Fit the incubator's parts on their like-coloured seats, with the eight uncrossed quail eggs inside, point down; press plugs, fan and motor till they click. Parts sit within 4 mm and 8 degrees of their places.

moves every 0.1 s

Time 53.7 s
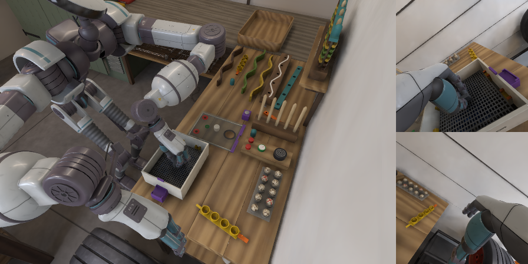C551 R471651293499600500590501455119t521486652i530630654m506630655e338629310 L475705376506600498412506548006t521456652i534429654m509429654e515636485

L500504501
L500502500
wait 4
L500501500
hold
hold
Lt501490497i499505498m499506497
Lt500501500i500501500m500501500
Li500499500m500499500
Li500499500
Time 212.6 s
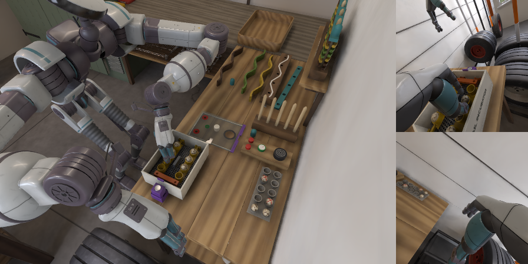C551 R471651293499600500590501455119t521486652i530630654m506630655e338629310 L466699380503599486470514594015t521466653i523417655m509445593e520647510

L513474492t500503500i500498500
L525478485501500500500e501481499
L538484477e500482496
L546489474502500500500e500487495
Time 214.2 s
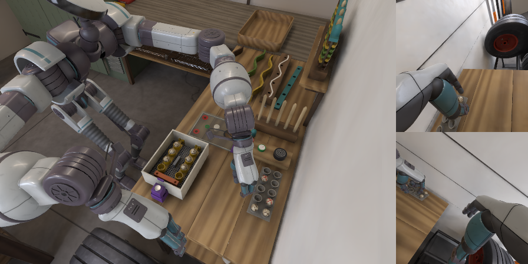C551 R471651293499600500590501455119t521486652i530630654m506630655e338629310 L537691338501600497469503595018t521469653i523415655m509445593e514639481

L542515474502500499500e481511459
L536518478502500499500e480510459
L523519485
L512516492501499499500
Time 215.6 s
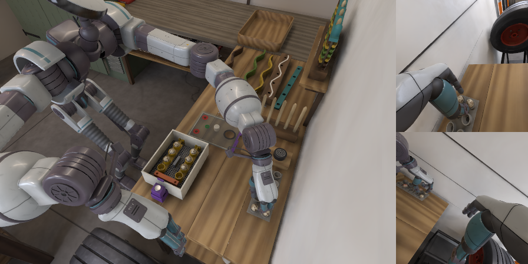C551 R471651293499600500590501455119t521486652i530630654m506630655e338629310 L550702330502600499469501595018t521469653i523415655m509445593e505645463

L500524500498500499500
L501521500
L500518500
L500513500
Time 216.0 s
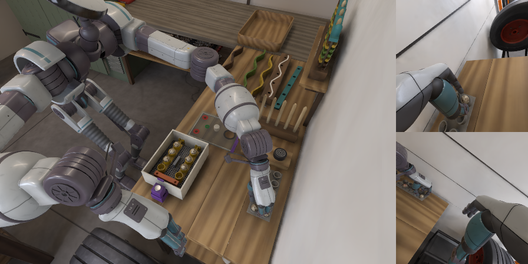C551 R471651293499600500590501455119t521486652i530630654m506630655e338629310 L551711330502600498469503595018t521469653i523415655m509445593e505651464

hold
L500502500
hold
Lt500495500i500506500
Lt501492500i501507500
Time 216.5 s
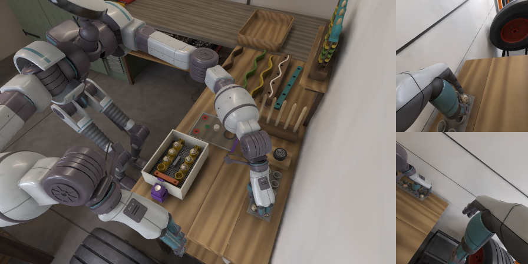C551 R471651293499600500590501455119t521486652i530630654m506630655e338629310 L551712330503600498469503595017t521468653i523416655m509445593e505652464

Lt501489500i501507500
Lt500495500i501507500
Lt500500499i500503499
Lt500498499i501506498m500500499
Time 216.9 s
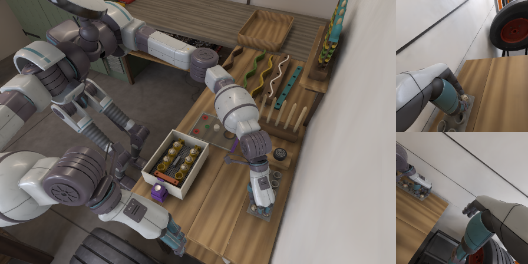C551 R471651293499600500590501455119t521486652i530630654m506630655e338629310 L551711330503600498469503595008t521462654i523423656m509445593e505652464

Lt501494498i501507498m500501496
hold
L500494500m500500496
L500484500m500500496e502488501
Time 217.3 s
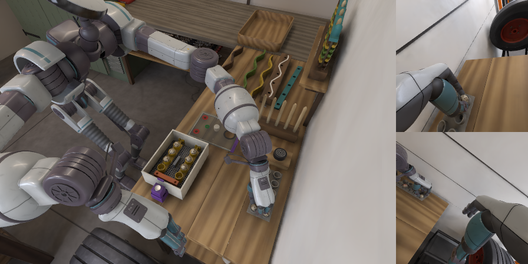C551 R471651293499600500590501455119t521486652i530630654m506630655e338629310 L551711330503600498469503595007t521462653i524424655m509446589e505652464

L500477500m500500496
L500478500
L499485500m500500496
L500490499
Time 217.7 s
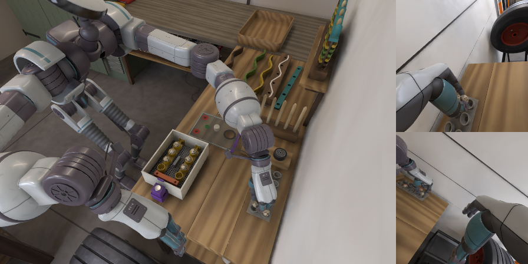C551 R471651293499600500590501455119t521486652i530630654m506630655e338629310 L550703330503600498469503595007t521462653i524424655m509446584e506647464

L500495500
Lm500499498
hold
hold
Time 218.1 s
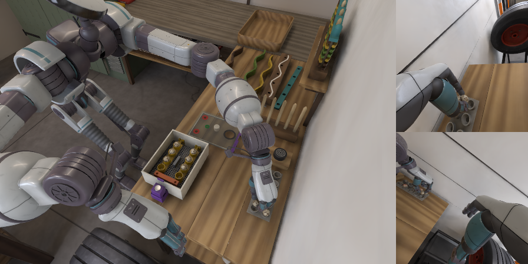C551 R471651293499600500590501455119t521486652i530630654m506630655e338629310 L550702330503600498469503595008t521462653i524424655m509445581e506646465

hold
hold
L491495502500496500500
L480489505500492500500
L468482510500487500500
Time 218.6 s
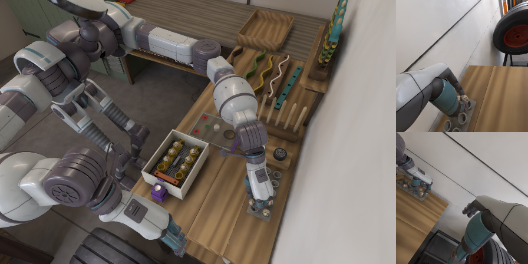C551 R472651293499600500590501455119t521486652i530630654m506630655e338629310 L545699332503600498462503592008t521462653i524424655m509445581e508644468

L461480514500484501500e512473523
L455479516500482501500e509469521
L453481517501481501500
L452483518501481501500
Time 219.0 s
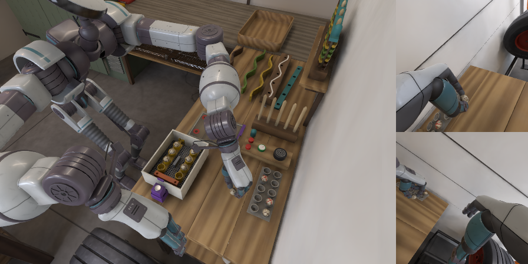C551 R471651293499600500590501455119t521486652i530630654m506630655e338629310 L527690338503600498440503580008t521462653i524424655m509445581e512633476

L451488520501481501500e501482505
L451489521500481501500e500482503
L450490521501481502500e498484499
L450493523501481502500e496486493
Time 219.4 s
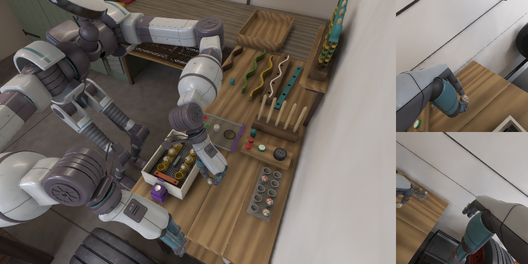C551 R471651293499600500590501455119t521486652i530630654m506630655e338629310 L507687347502600497420503560008t521462653i524424655m509445581e512626479

L450493523501481501500e495488491
L450497524501482501500e494489489
L450498523502482501500
L450500524502481501500
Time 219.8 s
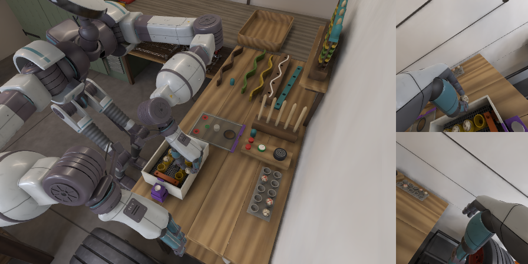C551 R471651293499600500590501455119t521486652i530630654m506630655e338629310 L487685357502600497407503538008t521462653i524424655m509445581e510622475

L450503524502481501500e490500478
Re499500500 L452505523501481501500e489497477
Re500500500 L454508521501481501500e484483475
L460512518501483502500e480470474
